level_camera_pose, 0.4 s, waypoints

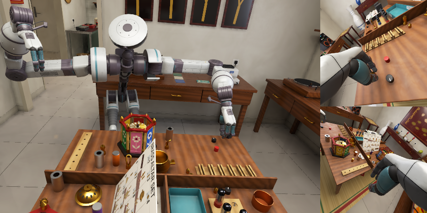R -583 321 998, 0 100 0, 58 0 -81, 24, tips 21 35 153, 30 80 155, 6 81 154. L 438 660 1018, 0 100 0, -27 0 96, 8, tips 23 -45 154, 31 -74 153, 6 -75 153. Base. Camera 1475, 4 44 90, 100 -8 0
R354580500500600500558500419024t500500500i500500500m500500500 L609665505500600500473500596008t500500500i500500500m500500500 B500500500

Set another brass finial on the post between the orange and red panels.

Rt501499500 L578649504500600500493500600000t499493498i500502499m500504498
